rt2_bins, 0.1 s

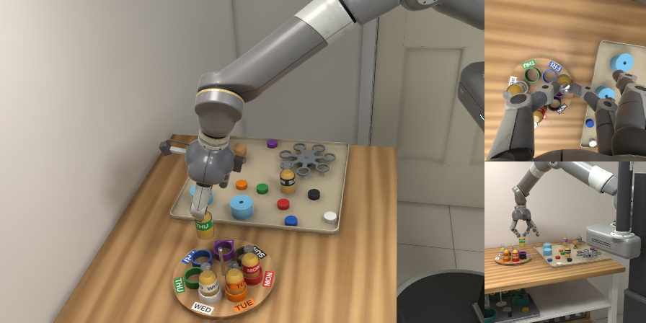R 774 168 146, 25 -9 -97, -18 -98 5, 16, tips 0 -21 176, 30 94 176, 0 18 177, -30 95 176. Camera 649 1055 864, 3 -82 -57, -100 2 -8

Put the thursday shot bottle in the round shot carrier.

0 134 146 127 126 127 130 253 128 128 128 128 128 128 128 128 128 128 128 128
